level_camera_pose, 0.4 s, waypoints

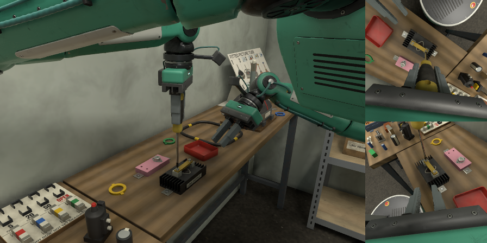R 103 312 676, -65 63 -41, -53 1 85, 24. L -12 218 611, -2 100 0, -23 -1 -97, 31. Camera 414, 0 35 94, 100 0 0
R526578419435563459447501585024 L497554403498600500477499403031

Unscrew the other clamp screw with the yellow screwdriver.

L497554402498600500409498458000
